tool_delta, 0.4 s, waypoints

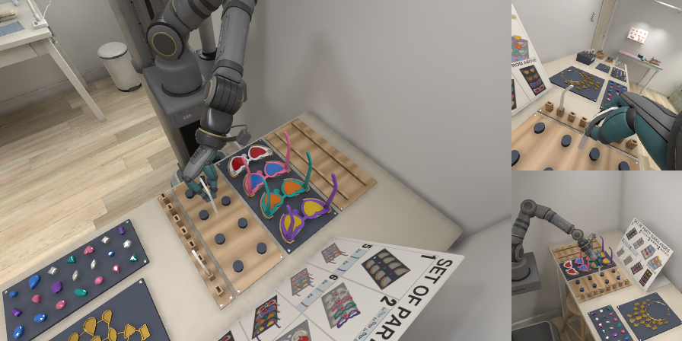R -111 458 252, 22 90 -38, -86 0 -51, 0, tips 13 31 104, 14 44 106, 6 37 55. Base. Camera 1434, -1 82 57, 100 2 0

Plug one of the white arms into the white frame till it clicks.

R397408455500499500500t500506498i501494498m500500500 B500500500
